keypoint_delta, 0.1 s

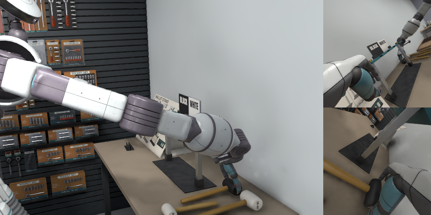R 280 647 1370, 25 97 6, -24 0 97, 66, tips 21 -1 153, 22 117 154, 8 55 93. L -132 490 1789, 54 82 -19, -78 57 26, 20, tips 22 -38 153, 30 -78 155, 6 -78 155. Base. Camera 693, -1 22 98, 100 4 0

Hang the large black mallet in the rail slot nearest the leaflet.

R500501499499499505501500496t500500500i500499500m500500500 L500500500503497499496502501t500500500i500499500 B500500500
